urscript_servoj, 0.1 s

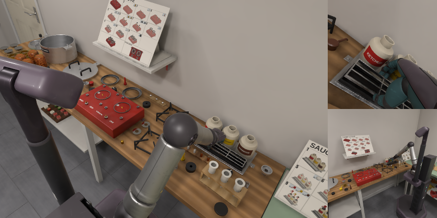R joints 11 30 11 104 20 -2 -25, 636 7 56, 18 2 -98, 98 3 18, 46, tips 15 17 125, 23 78 125, 6 78 125, -10 43 56, -22 42 51. Torso joints 616. Base. Camera -149 -268 942, 60 47 -65, 65 -76 5
servoj([0.1894, 0.5322, 0.1905, 1.8200, 0.3463, -0.0318, -0.4447])
rq_move(134)
set_thumb([0.015, 0.017, 0.125])
set_index([0.023, 0.078, 0.125])
set_middle([0.006, 0.078, 0.125])
set_ring([-0.010, 0.043, 0.056])
set_little([-0.022, 0.042, 0.051])
set_torso([0.616])
set_base([0.000, 0.000, 0.0000])

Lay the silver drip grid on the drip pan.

servoj([0.0468, 0.5299, 0.0333, 1.8037, 0.4048, 0.0057, -0.4069])
rq_move(173)
set_thumb([0.017, 0.053, 0.114])
set_index([0.022, 0.058, 0.122])
set_middle([0.006, 0.059, 0.119])
